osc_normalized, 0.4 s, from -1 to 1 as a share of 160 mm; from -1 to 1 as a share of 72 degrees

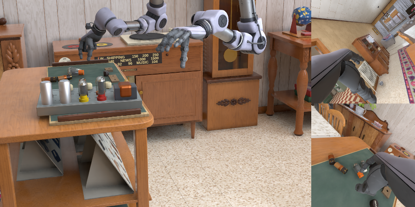R 291 -456 117, 21 -1 -98, -6 -100 0, 21, tips 15 21 125, 23 72 126, 5 44 74, -11 40 66, -27 38 59. L 454 281 250, 59 4 -80, -80 5 -59, 96, tips 15 12 123, 26 -105 124, 5 -106 125, -16 -106 122, -40 -102 103. Base. Camera 1507 1339 573, -64 -70 -31, -73 68 -2

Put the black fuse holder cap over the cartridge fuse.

[-0.494, 0.134, -0.090, -0.010, 0.127, 0.160, 0.56, 0.000, 0.000, 0.000, 0.000, 0.000, 0.000, 0.000, 0.000, 0.000, 0.000, 0.000, 0.000, 0.000, 0.000, 0.000, 0.000, 0.000, 0.000, 0.000, 0.000, 0.000, -1.00, 0.000, 0.000, 0.000, 0.000, 0.000, 0.000, 0.000, 0.000, 0.000, 0.000, 0.000, 0.000, 0.000, 0.000, 0.000, 0.000, 0.000, 0.000]
